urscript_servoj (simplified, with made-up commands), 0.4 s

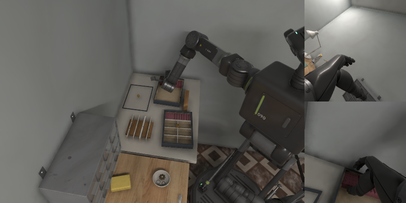R joints 88 103 -146 94 37 -86 172, -4 -738 41, -20 -48 -85, -76 -48 45, 61, tips 15 9 125, 24 84 126, 7 85 126, -10 40 66, -21 39 60. L joints 30 18 -10 121 39 -33 76, 510 95 480, 37 -92 15, -84 -40 -36, 96, tips 15 12 123, 21 -106 124, 4 -106 125, -13 -107 122, -28 -104 102. Torso joints 349. Camera 807 170 1075, -42 -55 -72, -79 61 0
right: servoj([1.5395, 1.7909, -2.5536, 1.6394, 0.6498, -1.5057, 3.0083])
right: rq_move(94)
right: set_thumb([0.015, 0.009, 0.125])
right: set_index([0.024, 0.084, 0.126])
right: set_middle([0.007, 0.085, 0.126])
right: set_ring([-0.010, 0.040, 0.066])
right: set_little([-0.021, 0.039, 0.060])
left: servoj([0.5157, 0.3067, -0.1672, 2.1122, 0.6728, -0.5840, 1.3227])
left: rq_move(0)
left: set_thumb([0.015, 0.012, 0.123])
left: set_index([0.021, -0.106, 0.124])
left: set_middle([0.004, -0.106, 0.125])
left: set_ring([-0.013, -0.107, 0.122])
left: set_little([-0.028, -0.104, 0.102])
set_torso([0.349])

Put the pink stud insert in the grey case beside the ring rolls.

right: servoj([1.5276, 1.8157, -2.5036, 1.6721, 0.6319, -1.5484, 2.9869])
right: rq_move(96)
right: set_index([0.024, 0.085, 0.126])
right: set_ring([-0.010, 0.041, 0.066])
